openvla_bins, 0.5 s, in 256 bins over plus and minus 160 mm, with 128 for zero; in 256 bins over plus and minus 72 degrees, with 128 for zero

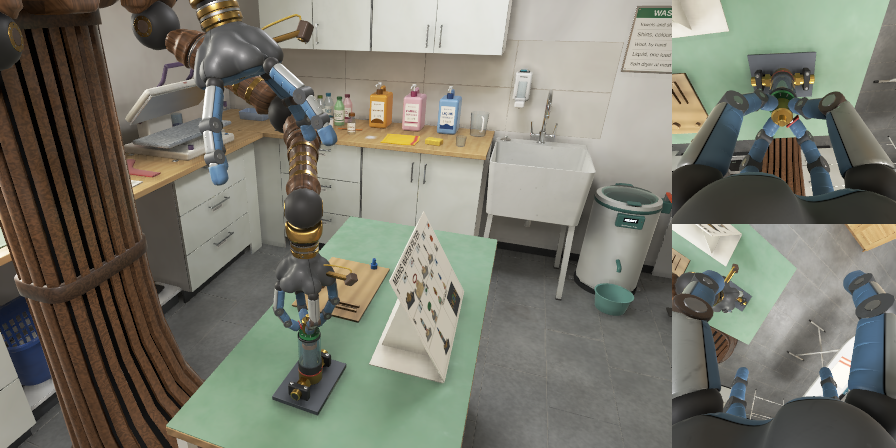R -101 -112 698, 31 91 27, -50 40 -77, 195, tips 0 -110 179, 109 0 179, 0 109 179, -109 0 179. L -66 223 1059, 0 90 43, 33 41 -85, 24, tips 0 22 178, 26 1 178, 0 -21 179, -25 0 178. Base. Camera 847, 0 -90 -43

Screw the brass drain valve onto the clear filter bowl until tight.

128 128 128 128 128 128 255 128 128 128 128 128 128 128 128 128 128 128 128 128 128 128 128 116 122 43 128 137 131 141 129 132 127 115 133 116 129 132 128 128 128
